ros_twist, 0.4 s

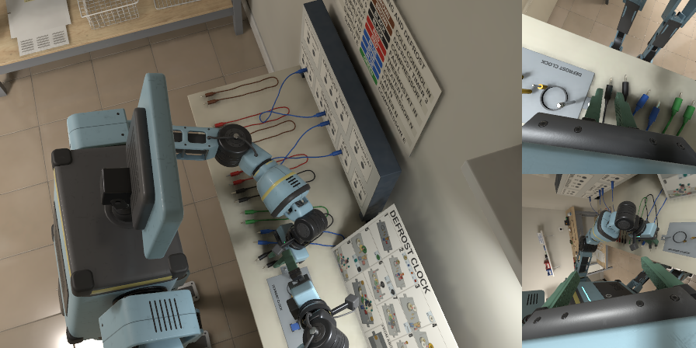R 407 -232 387, 2 84 -55, 23 -54 -81, 110. L 400 -92 38, -50 -7 -86, -13 99 0, 23. Base. Camera 257 -527 1623, 10 41 -91, 96 -29 -2

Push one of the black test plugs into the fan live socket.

right_twist: {linear: {x: 0.000, y: 0.000, z: 0.000}, angular: {x: 0.00, y: 0.00, z: 0.00}}
right_gripper: {position: 0.110}
left_twist: {linear: {x: -0.005, y: 0.002, z: -0.057}, angular: {x: 0.00, y: 0.00, z: -0.01}}
left_gripper: {position: 0.023}
cmd_vel: {linear: {x: 0.000, y: 0.000}, angular: {z: 0.000}}
